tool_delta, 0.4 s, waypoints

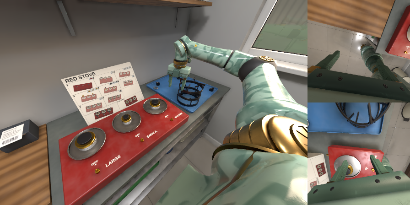R 133 317 529, -1 100 0, 85 1 -53, 66. L -457 236 -96, 0 100 0, 76 0 65, 110. Base. Head -41 40. Camera 519, 0 64 77, 100 0 0

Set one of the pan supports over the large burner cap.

R617555487499501500500 L500500500 B500500500
